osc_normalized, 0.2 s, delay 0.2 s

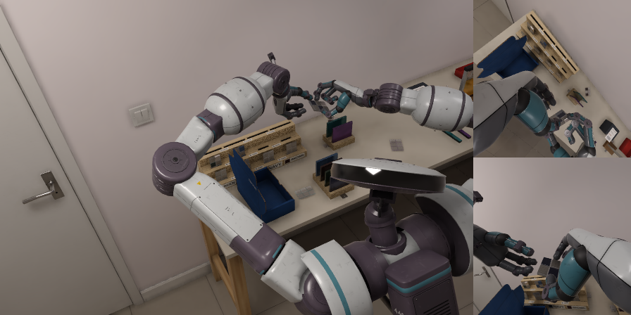R 716 -181 375, 27 80 -53, 95 -13 29, 25, tips 24 27 134, 25 88 136, 9 56 79. L 718 -121 414, 3 -88 -46, -33 -45 83, 32, tips 22 -31 153, 30 -84 154, 6 -84 154. Base. Camera -408 534 1361, 70 -23 -67, -41 -91 -11

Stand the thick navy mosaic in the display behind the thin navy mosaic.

[0.001, 0.000, 0.006, 0.000, 0.000, 0.000, 0.83, 0.000, 0.000, 0.000, 0.000, 0.000, 0.000, 0.000, 0.000, 0.000, -0.019, -0.054, -0.068, -0.015, 0.048, 0.042, 0.56, 0.004, -0.030, 0.000, 0.000, 0.025, 0.000, 0.000, 0.025, 0.000, 0.000, 0.000, 0.000]
